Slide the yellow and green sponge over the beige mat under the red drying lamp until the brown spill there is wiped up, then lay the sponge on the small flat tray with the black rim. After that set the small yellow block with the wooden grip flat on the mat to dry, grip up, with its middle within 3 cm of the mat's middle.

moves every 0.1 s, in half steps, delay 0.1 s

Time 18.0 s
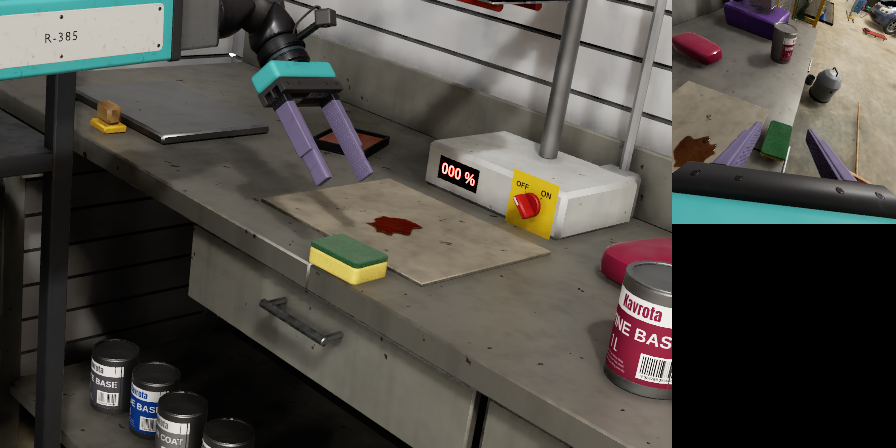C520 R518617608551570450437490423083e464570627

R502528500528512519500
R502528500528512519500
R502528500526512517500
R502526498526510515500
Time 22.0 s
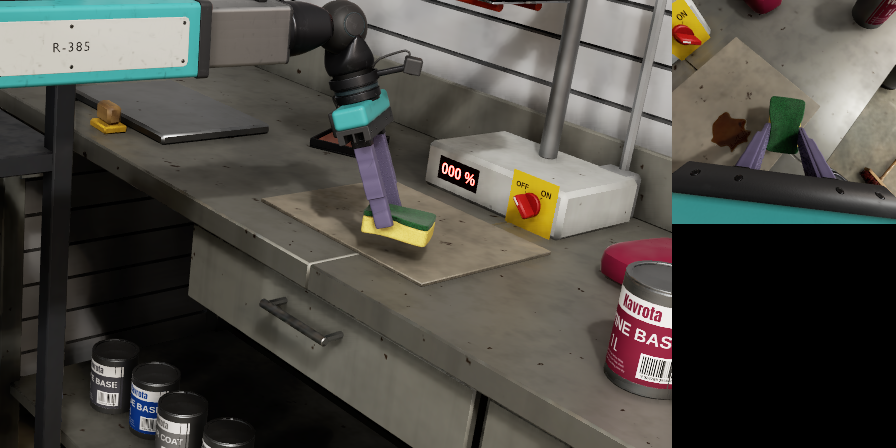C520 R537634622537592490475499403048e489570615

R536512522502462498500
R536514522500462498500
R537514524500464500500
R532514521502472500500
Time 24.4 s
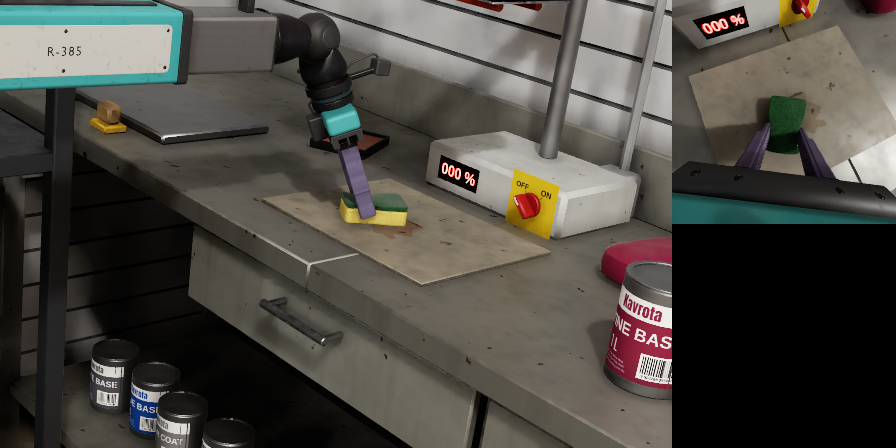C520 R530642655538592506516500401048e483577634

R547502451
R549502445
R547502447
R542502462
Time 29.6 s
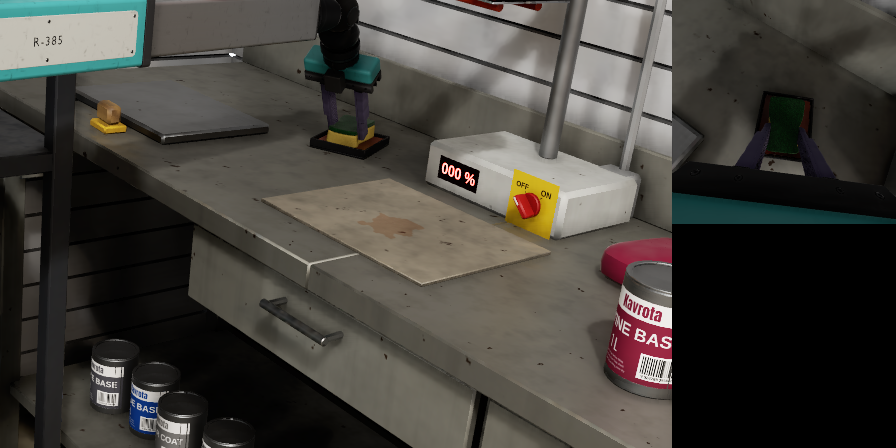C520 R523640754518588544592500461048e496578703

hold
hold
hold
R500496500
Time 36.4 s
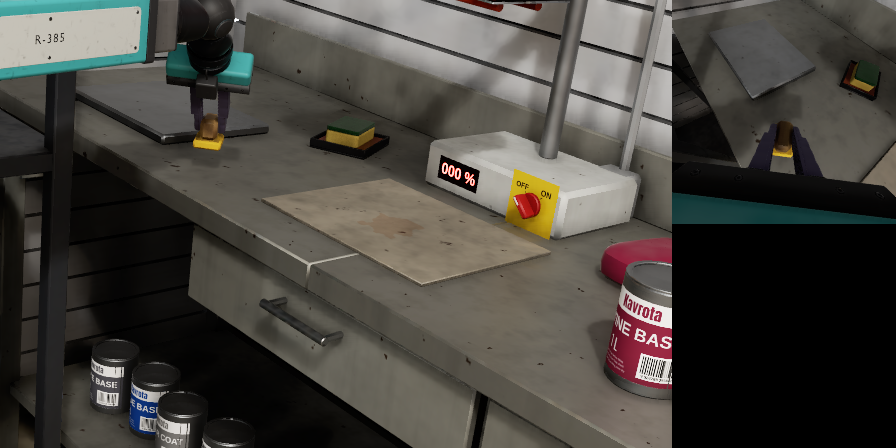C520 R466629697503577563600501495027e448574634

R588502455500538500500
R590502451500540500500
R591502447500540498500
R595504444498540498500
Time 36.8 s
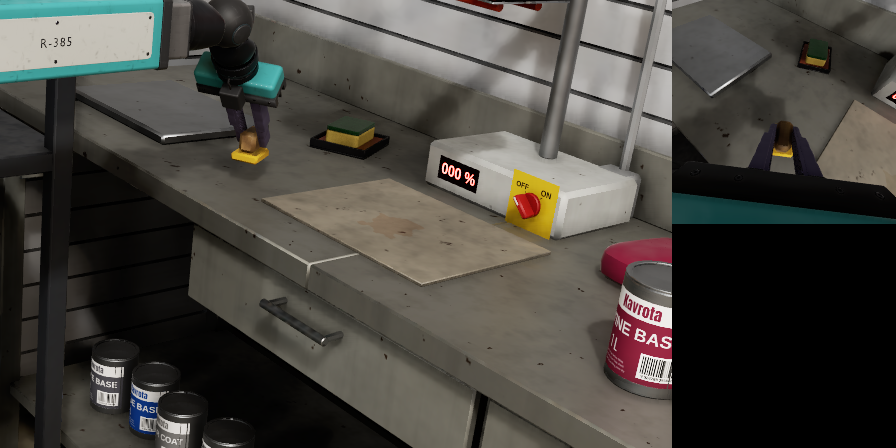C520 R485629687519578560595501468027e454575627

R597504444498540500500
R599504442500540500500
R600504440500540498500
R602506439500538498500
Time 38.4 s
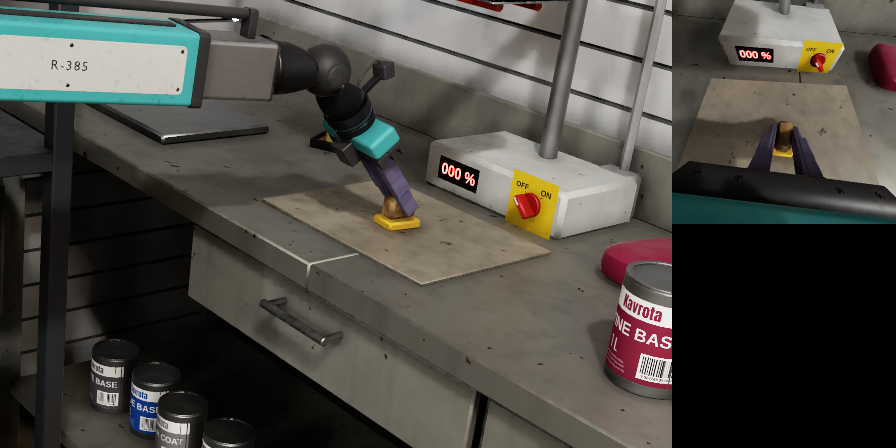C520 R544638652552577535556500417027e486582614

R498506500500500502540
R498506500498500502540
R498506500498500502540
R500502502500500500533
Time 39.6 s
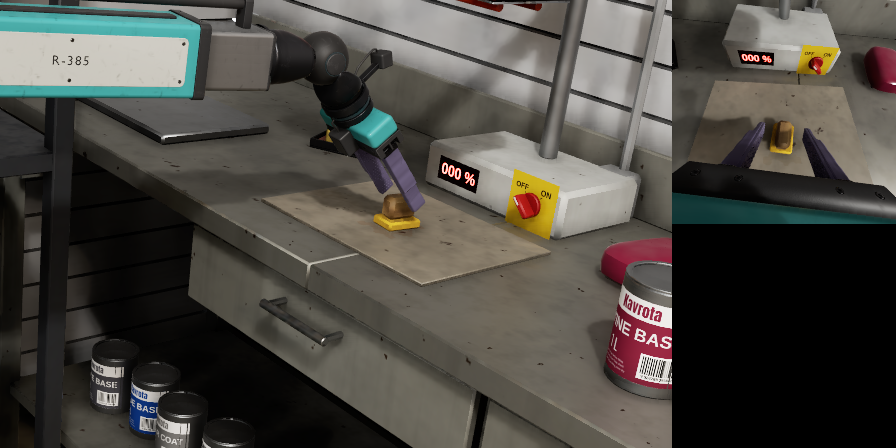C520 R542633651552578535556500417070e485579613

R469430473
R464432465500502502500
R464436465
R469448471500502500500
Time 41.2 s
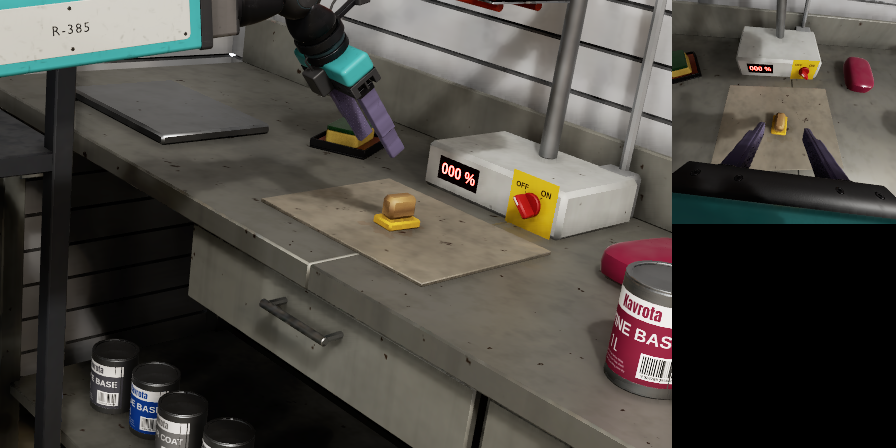C520 R530611641552578534554500416070e473560603

hold
hold
hold
hold
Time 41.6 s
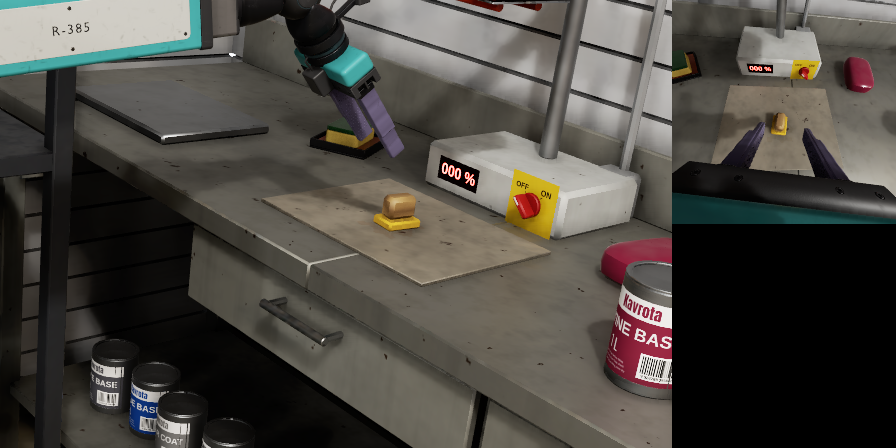C520 R530611641552578534554500416070e473560603

hold
hold
hold
hold
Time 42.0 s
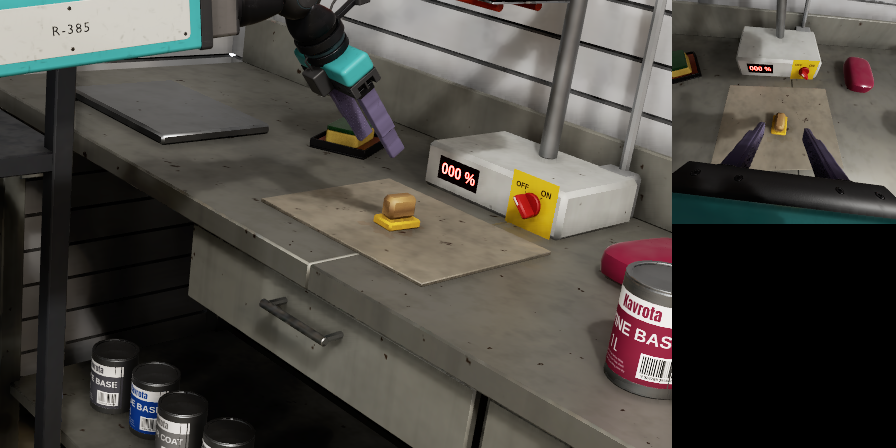C520 R530611641552578534554500416070e473560603

done
